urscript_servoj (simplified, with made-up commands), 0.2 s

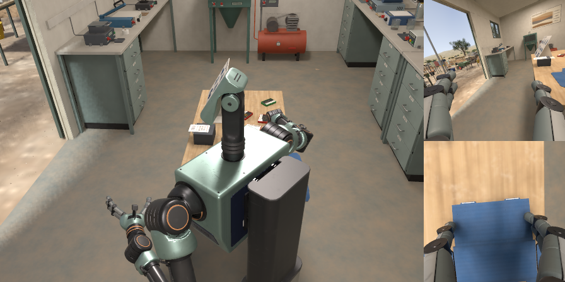R joints 11 59 52 52 -65 112, 414 -752 817, 16 -23 -96, -79 -61 1, 126, tips 0 -77 145, 12 59 147, -12 74 146. L joints -35 12 138 68 -23 19, 434 148 1038, 88 -47 0, -46 -85 -27, 126, tips 0 75 145, 12 -74 147, -12 -74 147. Torso joints 723. Base. Camera -481 616 1955, 58 -59 -56, -72 -69 -4
right: servoj([0.1838, 1.0218, 0.9018, 0.9019, -1.1354, 1.9483])
right: rq_move(1)
right: set_thumb([0.000, -0.077, 0.145])
right: set_index([0.012, 0.059, 0.147])
right: set_middle([-0.012, 0.074, 0.146])
left: servoj([-0.6088, 0.2169, 2.4135, 1.1843, -0.3928, 0.3281])
left: rq_move(0)
left: set_thumb([0.000, 0.075, 0.145])
left: set_index([0.012, -0.074, 0.147])
left: set_middle([-0.012, -0.074, 0.147])
set_torso([0.723])
set_base([0.000, 0.000, 0.0000])

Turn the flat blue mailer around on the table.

right: servoj([0.1567, 1.0514, 0.9463, 0.9224, -1.1583, 1.9801])
right: rq_move(0)
right: set_thumb([0.000, -0.093, 0.135])
right: set_index([0.012, 0.091, 0.136])
right: set_middle([-0.012, 0.091, 0.136])
left: servoj([-0.6093, 0.2193, 2.4139, 1.1850, -0.3909, 0.3290])
set_base([0.000, 0.000, 0.0002])
